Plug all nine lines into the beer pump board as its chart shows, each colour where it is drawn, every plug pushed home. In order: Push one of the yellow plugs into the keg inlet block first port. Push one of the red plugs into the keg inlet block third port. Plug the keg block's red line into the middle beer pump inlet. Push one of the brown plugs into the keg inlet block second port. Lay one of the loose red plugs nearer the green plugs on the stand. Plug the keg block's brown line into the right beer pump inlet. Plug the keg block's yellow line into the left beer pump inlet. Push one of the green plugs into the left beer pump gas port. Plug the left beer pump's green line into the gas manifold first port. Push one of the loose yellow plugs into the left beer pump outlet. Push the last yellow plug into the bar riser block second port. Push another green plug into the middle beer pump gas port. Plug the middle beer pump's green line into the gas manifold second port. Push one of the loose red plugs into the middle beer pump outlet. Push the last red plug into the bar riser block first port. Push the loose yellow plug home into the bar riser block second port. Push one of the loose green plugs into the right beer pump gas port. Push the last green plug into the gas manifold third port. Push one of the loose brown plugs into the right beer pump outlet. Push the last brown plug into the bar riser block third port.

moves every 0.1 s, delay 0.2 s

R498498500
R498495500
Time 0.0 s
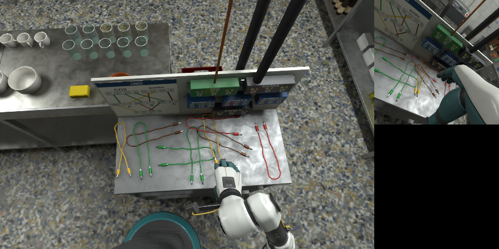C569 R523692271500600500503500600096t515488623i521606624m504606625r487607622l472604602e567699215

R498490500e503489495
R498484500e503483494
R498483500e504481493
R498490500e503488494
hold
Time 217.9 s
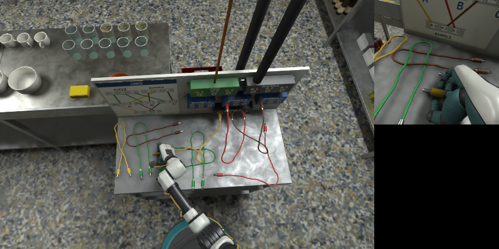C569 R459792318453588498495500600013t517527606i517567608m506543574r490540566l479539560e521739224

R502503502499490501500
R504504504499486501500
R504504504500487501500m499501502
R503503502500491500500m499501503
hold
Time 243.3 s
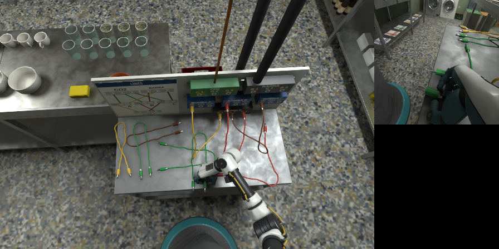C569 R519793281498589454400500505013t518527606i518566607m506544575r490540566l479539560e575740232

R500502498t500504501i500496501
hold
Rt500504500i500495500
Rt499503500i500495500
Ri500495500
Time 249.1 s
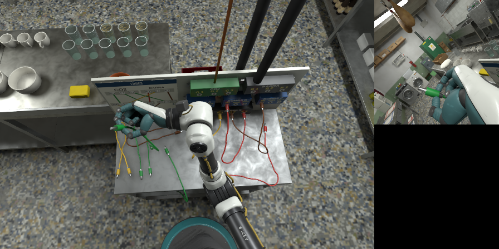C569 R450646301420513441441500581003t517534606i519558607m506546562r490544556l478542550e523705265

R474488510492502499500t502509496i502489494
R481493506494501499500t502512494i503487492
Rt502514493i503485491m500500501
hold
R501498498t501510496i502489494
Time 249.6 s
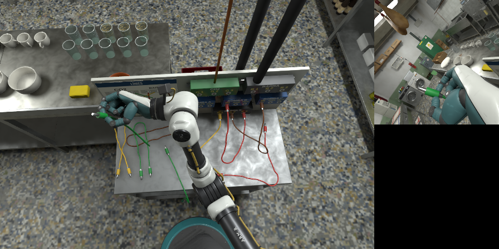C569 R440641306419507442442510581003t518534606i518558607m506546561r490544555l478542550e516698265

hold
hold
Rr500500501
hold
hold
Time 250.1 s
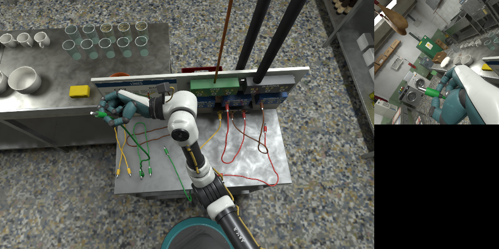C569 R440641306419507442443510581003t517534606i518558608m506546563r490544555l478542550e515698265

hold
hold
hold
hold
hold
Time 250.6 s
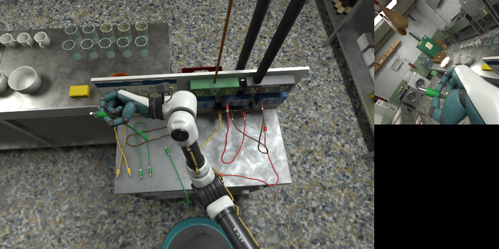C569 R440641306419507442443510581003t517534606i518558608m506546563r490544556l478542550e516698265

hold
hold
hold
hold
hold
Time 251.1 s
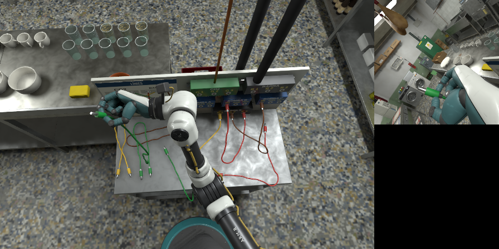C569 R440641306419507442443510581004t517534606i518558608m506546563r490544556l478542550e516698265

hold
hold
hold
hold
hold
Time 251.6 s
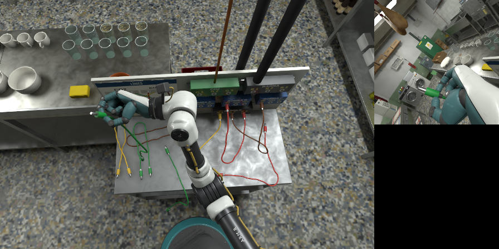C569 R440641306419507442443510581004t517534606i518558608m506546563r490544556l478542550e516698265

hold
hold
hold
hold
hold
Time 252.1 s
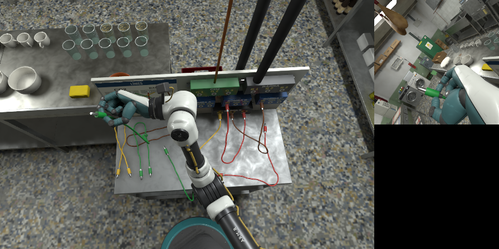C569 R440641306419507442443510581004t517534606i518558608m506546563r490544556l478542550e516698265

hold
hold
hold
hold
hold
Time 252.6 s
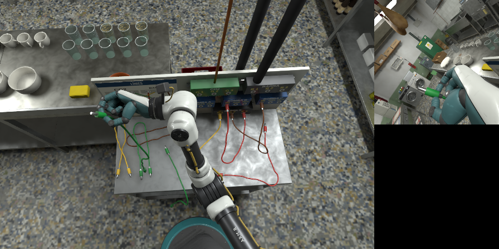C569 R440641306419507442443510581004t517533606i518558608m506546563r490544556l478542550e516698265

hold
hold
hold
hold
hold
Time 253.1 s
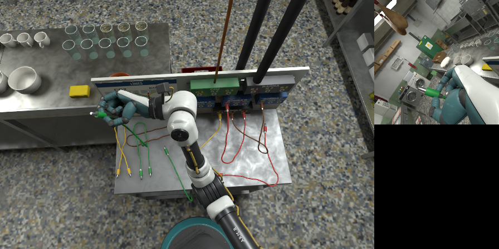C569 R440641306419507442443510581004t517534606i518558608m506546563r490544556l478542550e516698265

hold
hold
hold
hold
hold
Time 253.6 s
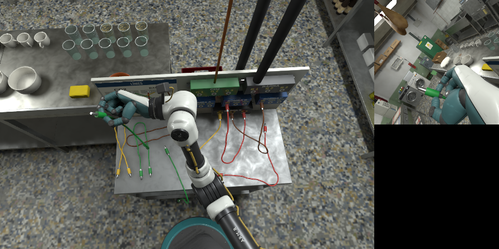C569 R440641306419507442443510581004t517533606i518558608m506546563r490544556l478542550e516698265

hold
hold
hold
hold
hold
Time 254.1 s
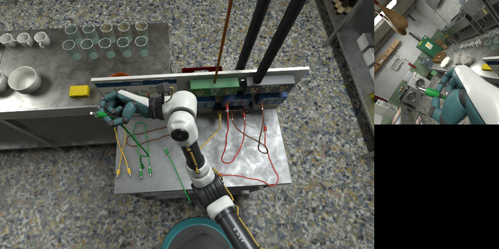C569 R440641306419507442443510581004t517533606i518558608m506546563r490544556l478542550e516698265

hold
hold
hold
hold
hold
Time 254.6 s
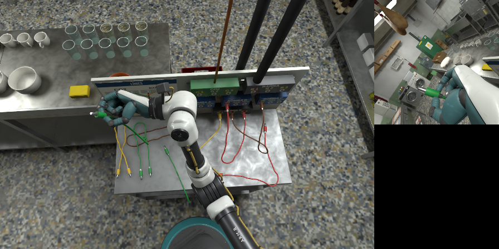C569 R440641306419507442443510581004t517534606i518558608m506546563r490544556l478542550e516698265

hold
hold
hold
hold
hold
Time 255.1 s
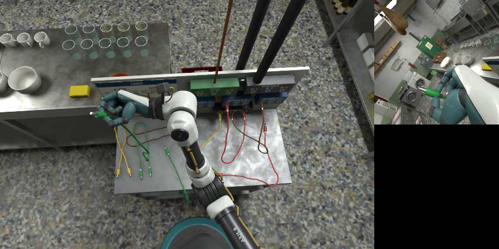C569 R440641306419507442443510581004t517533606i518558608m506546563r490544556l478542550e516698265

hold
hold
hold
hold
hold
